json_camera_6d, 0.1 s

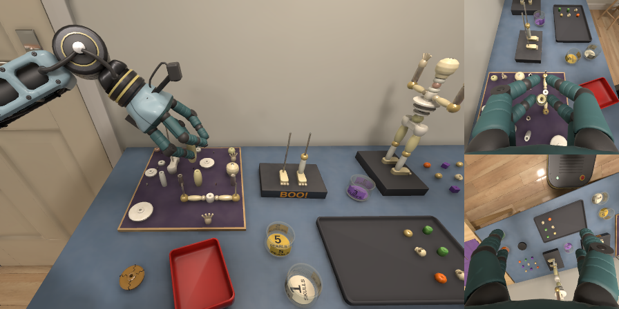R 375 5 164, 0 80 60, -94 -20 27, 112, tips 19 -66 131, 19 66 131, -19 66 131, -19 -66 131. L -70 -22 433, 69 58 43, 0 60 -80, 7, tips 19 13 129, 19 -10 129, -19 -16 131, -19 16 131. Base. Head 20 37. Camera 402, 0 -80 -61
{"right": {"position": [0.375, 0.005, 0.164], "rotation": [-0.339, 0.569, -0.749, -0.941, -0.205, 0.270], "gripper": 0.112, "thumb": [0.019, -0.066, 0.131], "index": [0.019, 0.066, 0.131], "middle": [-0.019, 0.066, 0.131], "ring": [-0.019, -0.066, 0.131]}, "left": {"position": [-0.070, -0.022, 0.433], "rotation": [0.724, -0.552, -0.414, -0.001, 0.600, -0.800], "gripper": 0.007, "thumb": [0.019, 0.013, 0.129], "index": [0.019, -0.010, 0.129], "middle": [-0.019, -0.016, 0.131], "ring": [-0.019, 0.016, 0.131]}, "base": [0.000, 0.000, 0.000], "head": [0.346, 0.650]}

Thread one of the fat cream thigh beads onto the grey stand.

{"right": {"position": [0.376, 0.005, 0.164], "rotation": [-0.339, 0.570, -0.749, -0.941, -0.206, 0.269], "gripper": 0.112, "thumb": [0.019, -0.066, 0.131], "index": [0.019, 0.066, 0.131], "middle": [-0.019, 0.066, 0.131], "ring": [-0.019, -0.066, 0.131]}, "left": {"position": [-0.002, -0.034, 0.422], "rotation": [0.717, -0.580, -0.387, 0.060, 0.605, -0.794], "gripper": 0.006, "thumb": [0.019, 0.013, 0.130], "index": [0.019, -0.010, 0.129], "middle": [-0.019, -0.011, 0.129], "ring": [-0.019, 0.011, 0.129]}, "base": [0.000, 0.000, 0.000], "head": [0.345, 0.650]}
